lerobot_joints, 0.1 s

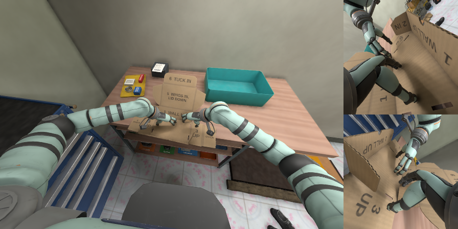R joints 44 36 -45 100 74 -66 -1, 487 -46 837, 16 3 -99, 33 94 8, 59, tips 13 3 104, 18 75 105, 4 75 105. L joints 55 48 -64 97 89 -49 -20, 483 88 813, 18 0 -98, -14 99 -3, 81, tips 13 8 102, 18 -83 106, 3 -90 105. Torso joints 250. Base. Head 6 46. Camera 131 9 1369, 61 8 -79, 11 -99 -1
{"right_j1.pos": 43.9, "right_j2.pos": 35.5, "right_j3.pos": -44.7, "right_j4.pos": 100.0, "right_j5.pos": 74.2, "right_j6.pos": -66.2, "right_j7.pos": -1.2, "right_grip.pos": 74, "right_thumb_x.pos": 12.8, "right_thumb_y.pos": 3.2, "right_thumb_z.pos": 104.3, "right_index_x.pos": 18.2, "right_index_y.pos": 75.1, "right_index_z.pos": 105.4, "right_middle_x.pos": 3.9, "right_middle_y.pos": 75.2, "right_middle_z.pos": 105.2, "left_j1.pos": 55.1, "left_j2.pos": 48.5, "left_j3.pos": -64.3, "left_j4.pos": 97.0, "left_j5.pos": 88.6, "left_j6.pos": -48.6, "left_j7.pos": -20.0, "left_grip.pos": 100, "left_thumb_x.pos": 12.9, "left_thumb_y.pos": 8.3, "left_thumb_z.pos": 102.1, "left_index_x.pos": 17.6, "left_index_y.pos": -83.1, "left_index_z.pos": 105.6, "left_middle_x.pos": 3.2, "left_middle_y.pos": -89.8, "left_middle_z.pos": 105.4, "t1.pos": 250.4, "forward.pos": 0.0, "left.pos": 0.0, "turn_left.pos": 0.0, "pan.pos": 6.4, "tilt.pos": 45.7}

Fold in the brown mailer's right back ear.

{"right_j1.pos": 43.6, "right_j2.pos": 35.9, "right_j3.pos": -44.4, "right_j4.pos": 100.4, "right_j5.pos": 74.3, "right_j6.pos": -66.0, "right_j7.pos": -1.0, "right_grip.pos": 72, "right_thumb_x.pos": 12.8, "right_thumb_y.pos": 5.6, "right_thumb_z.pos": 104.3, "right_index_x.pos": 18.2, "right_index_y.pos": 73.2, "right_index_z.pos": 105.4, "right_middle_x.pos": 3.4, "right_middle_y.pos": 73.7, "right_middle_z.pos": 105.2, "left_j1.pos": 54.7, "left_j2.pos": 47.8, "left_j3.pos": -64.8, "left_j4.pos": 96.2, "left_j5.pos": 87.8, "left_j6.pos": -48.5, "left_j7.pos": -20.2, "left_grip.pos": 97, "left_thumb_x.pos": 16.5, "left_thumb_y.pos": 6.7, "left_thumb_z.pos": 102.9, "left_index_x.pos": 18.6, "left_index_y.pos": -78.8, "left_index_z.pos": 106.0, "left_middle_x.pos": 3.6, "left_middle_y.pos": -89.0, "left_middle_z.pos": 105.9, "t1.pos": 249.9, "forward.pos": 0.0, "left.pos": 0.0, "turn_left.pos": 0.0, "pan.pos": 6.3, "tilt.pos": 45.7}
